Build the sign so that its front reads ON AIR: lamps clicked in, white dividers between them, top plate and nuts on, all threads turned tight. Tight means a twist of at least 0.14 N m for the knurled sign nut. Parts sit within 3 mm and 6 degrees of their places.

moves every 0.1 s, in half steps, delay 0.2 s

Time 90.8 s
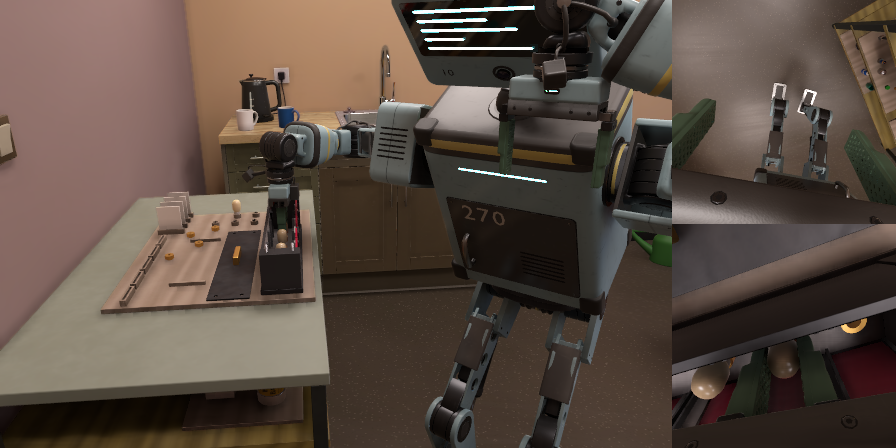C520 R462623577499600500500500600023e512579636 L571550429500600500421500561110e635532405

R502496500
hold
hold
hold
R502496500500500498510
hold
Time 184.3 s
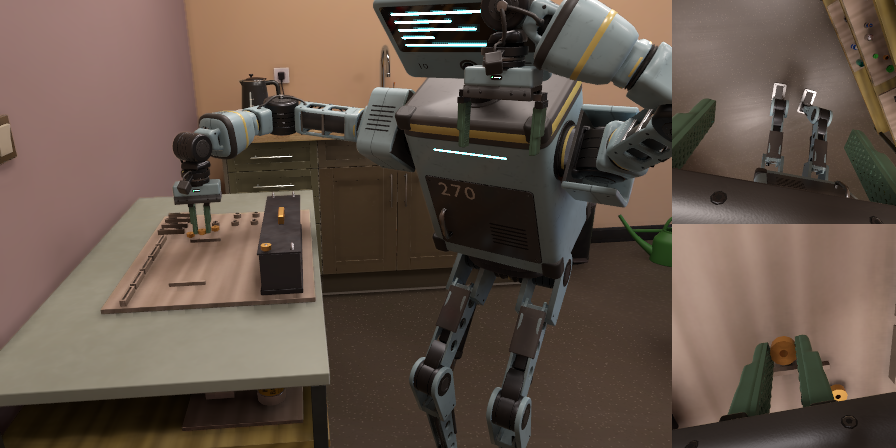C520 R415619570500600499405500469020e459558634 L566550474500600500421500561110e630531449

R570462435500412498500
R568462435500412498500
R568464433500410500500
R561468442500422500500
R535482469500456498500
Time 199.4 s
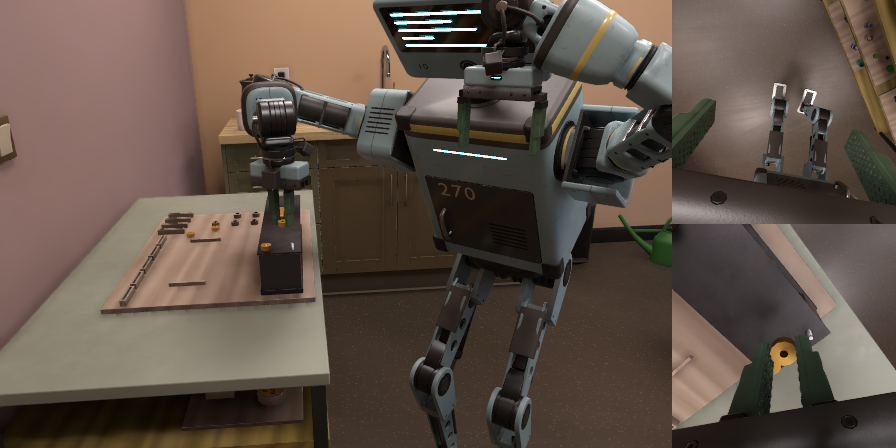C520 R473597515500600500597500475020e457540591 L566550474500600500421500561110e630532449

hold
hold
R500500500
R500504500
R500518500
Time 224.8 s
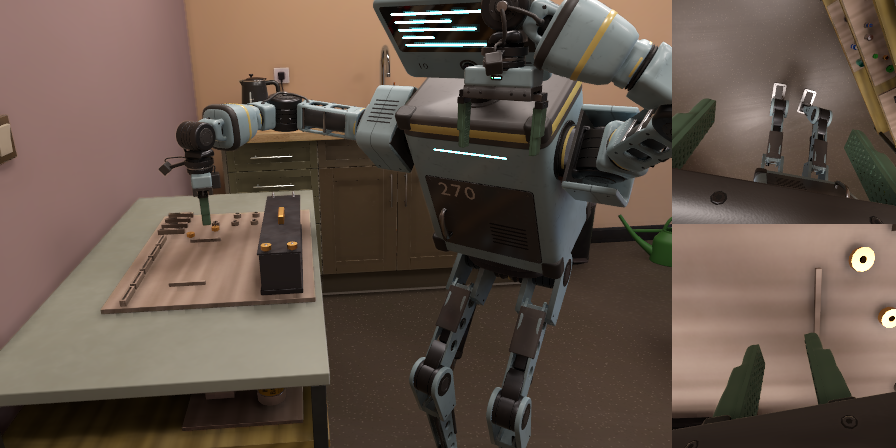C520 R410616581501600500466501594036e461558639 L566550474500600500421500561110e630531449

R448526553500470502500e497510495
R472532528500482500500
R491526509
hold
hold
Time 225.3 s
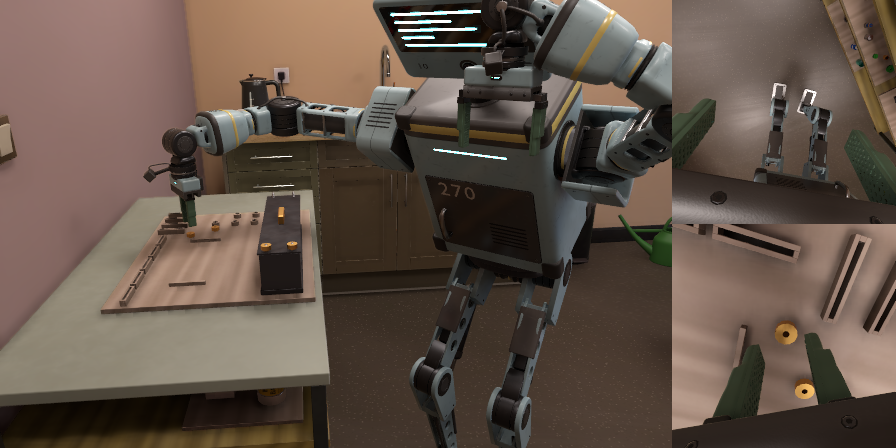C520 R397624595501600499443502582036e460560638 L566550474500600500421500561110e630532449

hold
hold
R500514498500516502500
R500526498502532502500
R500530498502526500500
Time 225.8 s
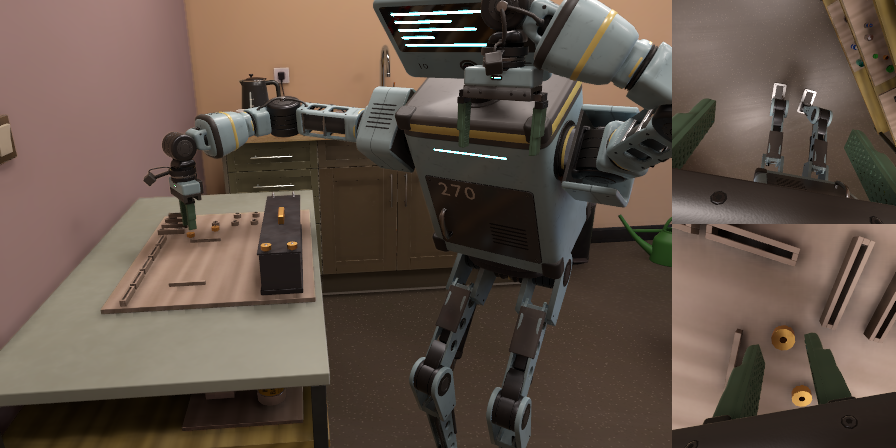C520 R396626594500600499447501585036e460560638 L566550474500600500421500561110e630531449

R500526498500510500464
R500514500
hold
hold
R500498500
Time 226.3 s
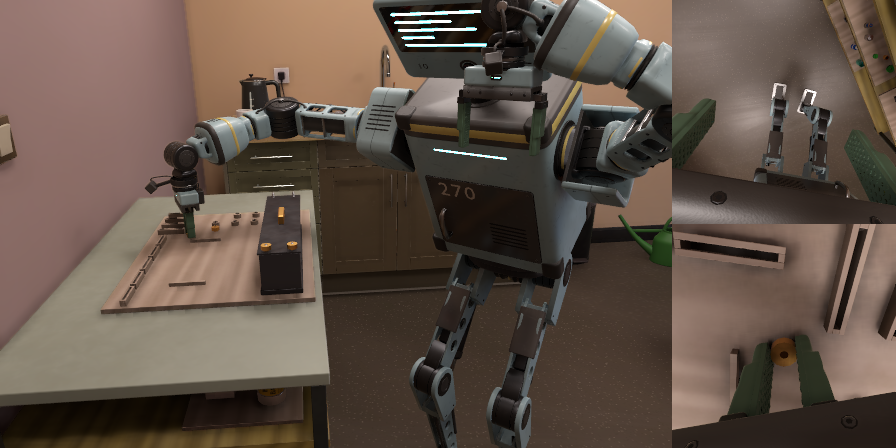C520 R397631594499600499457500590020e460561637 L566550474500600500421500561110e630531449

R502484500500498500500
R506466501500490500500
R518458503500468500500
R532458504500444500500
R544464506500424498500
R548470507500416498500
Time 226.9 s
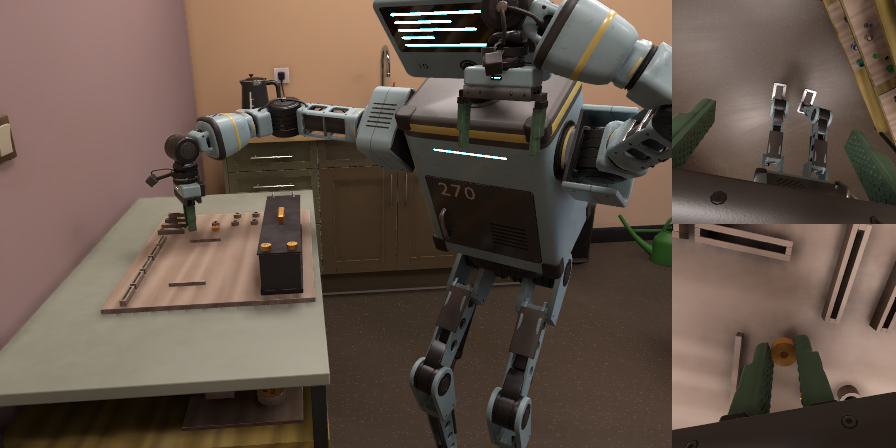C520 R399624595499600499442500582020e462562642 L566550474500600500421500561110e630532449

R548474507500414500500
R550472507500412500500
R551472507502410500500
R550472507502410500500e519524525
R550474507500410498500e519520523
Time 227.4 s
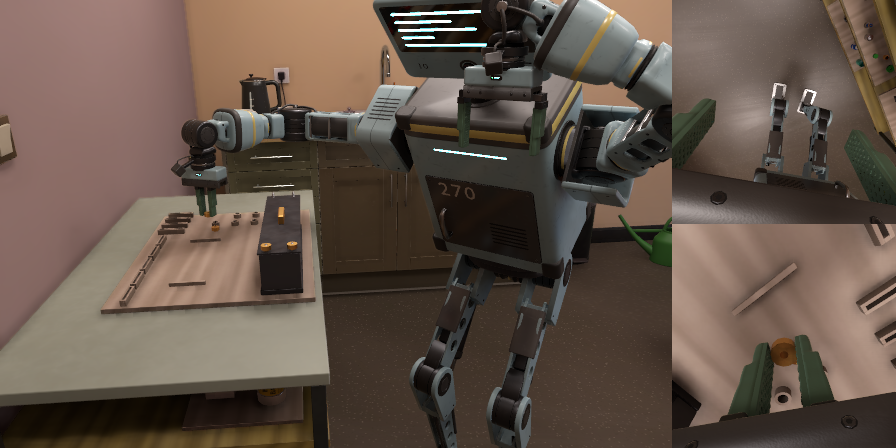C520 R412615597499600499401499515020e469571652 L566550474500600500421500561110e630532449

R549474509500412498500
R549474509500412500500
R550472507500412500500
R550472507502412500500
R550472507502410500500
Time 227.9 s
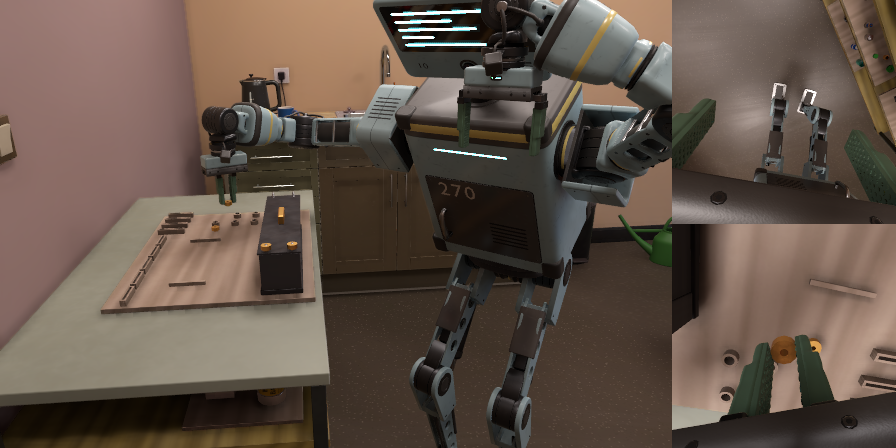C520 R426608599499600499423499436020e474577657 L566550474500600500421500561110e630531449

R550472507500412500500e514506514
R550474507500412498500e514494516
R550474507500410498500e516488518
R550474505500410500500e517484521
R550478507500412500500e519486521
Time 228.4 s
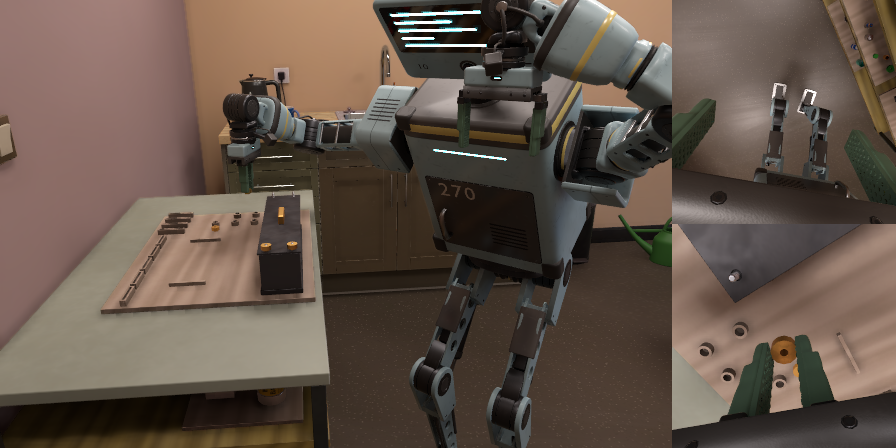C520 R440601601500600499496499400020e478578662 L566550474500600500421500561110e630531449

R550484507502414500500e519488521
R542490506500424500500e518492517
R534498505500440498500e513498510
R516498502500466500500e507496505
R506500501e503500505
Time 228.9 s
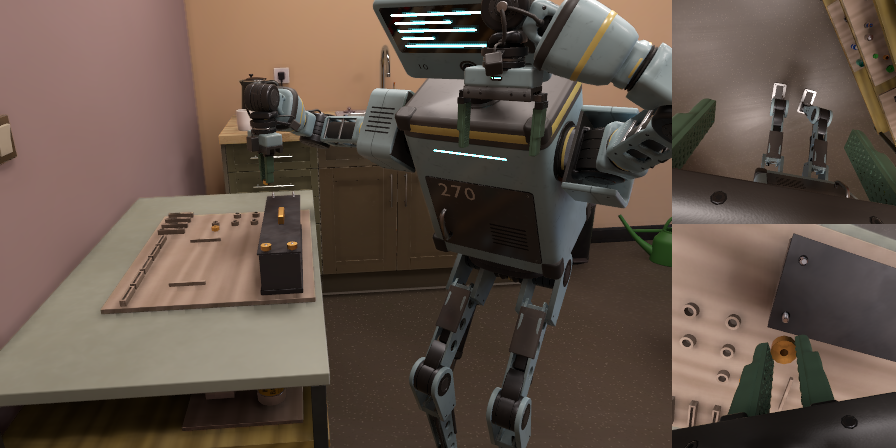C520 R452596603499600499566500425020e483576666 L566550474500600500421500561110e630531449

hold
hold
R498512502500498498500
R499526504500496498500e511492508
R500526502500494500500e513490510
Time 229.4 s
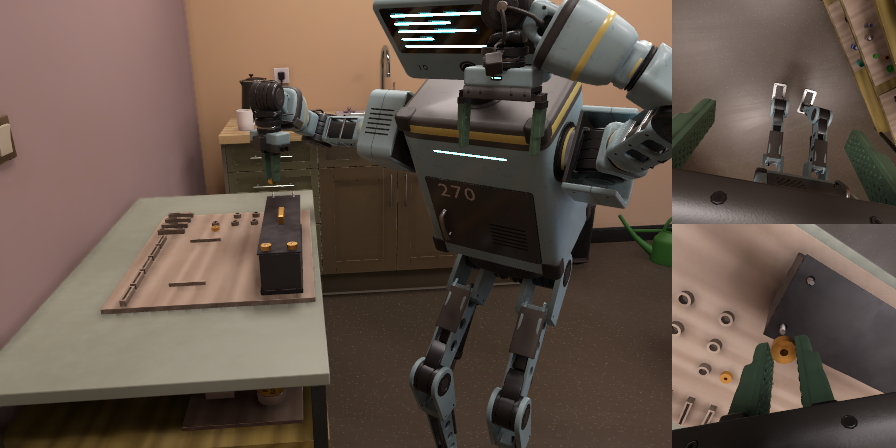C520 R454597603499600499574500432020e483576667 L566550474500600500421500561110e630532449

R500522500500494500500
R500520500
R500518500
R500518500
R500516502500508500500
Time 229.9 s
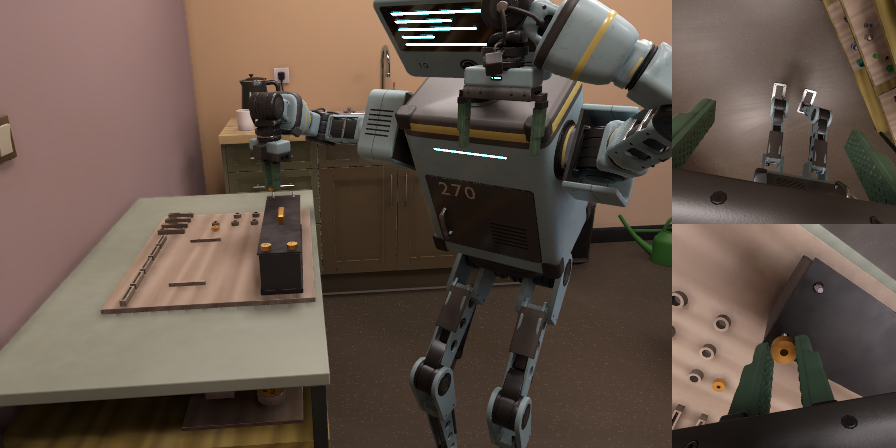C520 R453603604500600500576500435020e486575669 L566550474500600500421500561110e630531449

R500508500500544500500
R500502500500584500500
R498500500500604500500e500494500
R498500500500608500500
R498500500500608500500
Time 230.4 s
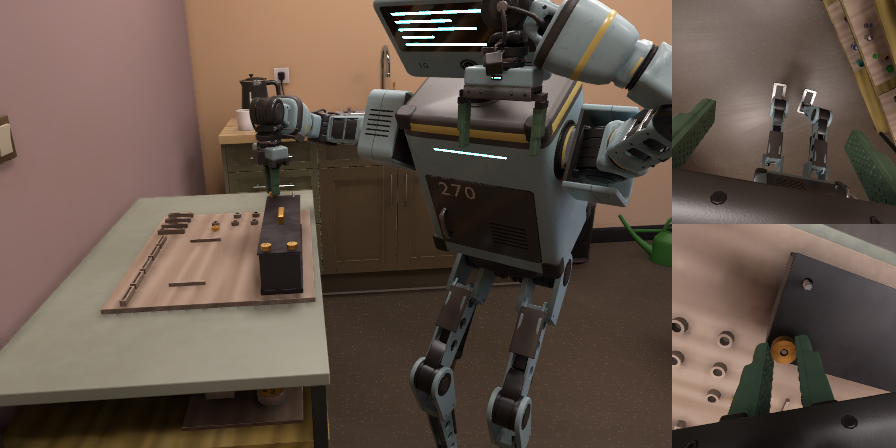C520 R454606604501600500543499410020e487575669 L566550474500600500421500561110e630531449

R498500502500608500500
R498500502500606500500e500494500
R498500502500608500500
R498500502500608500500
R498500502500606500500
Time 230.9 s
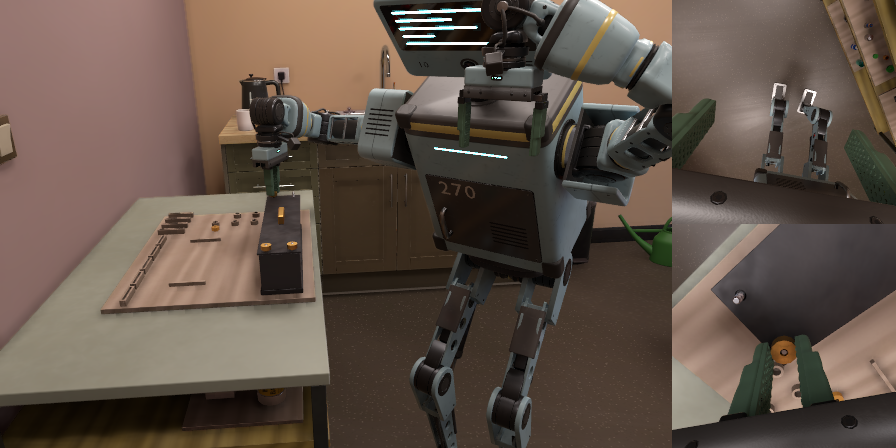C520 R454606603500600499447500415020e487575670 L566550474500600500421500561110e630532449

R498500502502608500500e500490502
R498500502502608500500
R498500502500608500500
R498500502500606500500
R498500502500608500500
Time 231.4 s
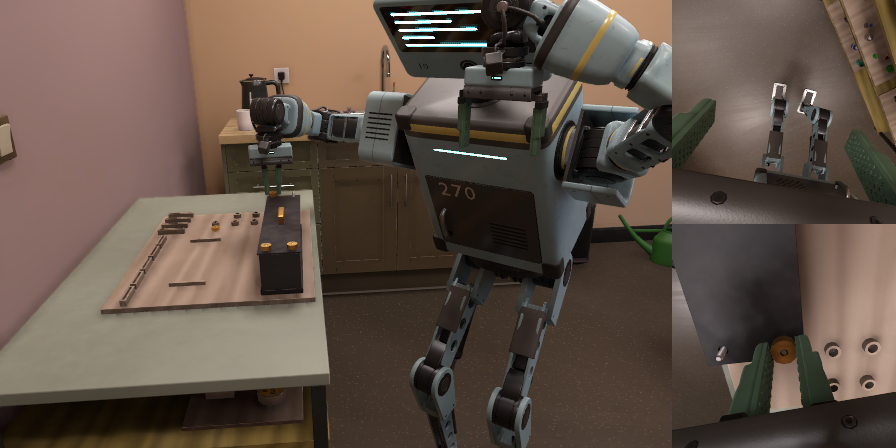C520 R453606603500600500400500499020e487574670 L566550474500600500421500561110e630532449

R500500502500608500500e502492502
R500500502500608498500
R500500502500606498500
R500500502500608500500
R500500502500608500500
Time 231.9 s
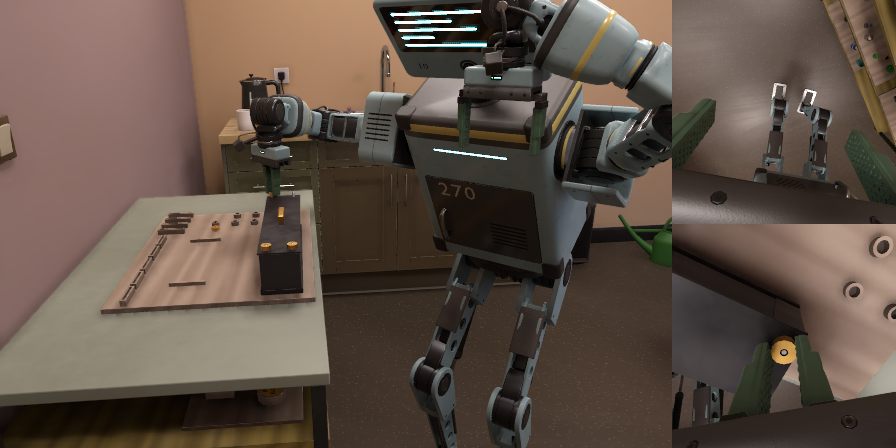C520 R453606603500600500446500584020e487573670 L566550474500600500421500561110e630531449

R500500502500606500500e502494502
R500500500500606500500
R500500500500606500500
R500500500500608500500
R500500500500608500500e500494500
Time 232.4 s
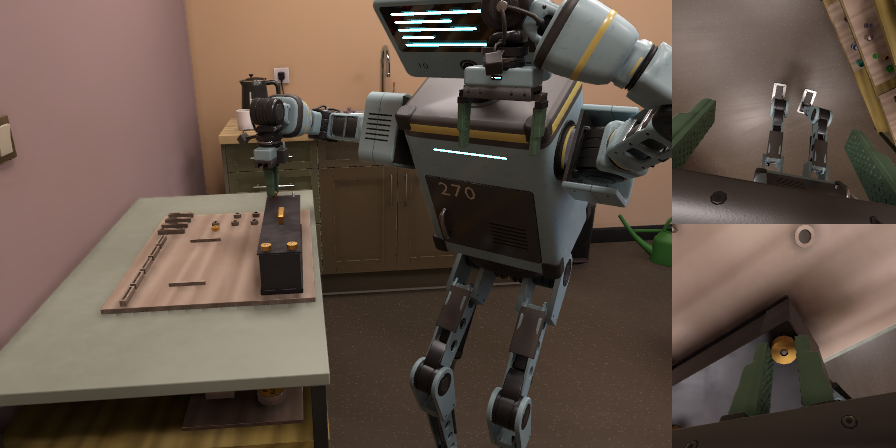C520 R453606603500600500542500591020e487573670 L566550474500600500421500561110e630531449

R500500500500608500500
R500500500500606500500
R500500500500600500510
R498500500500562500507e502494502 Le500502500
R498500500500522500500
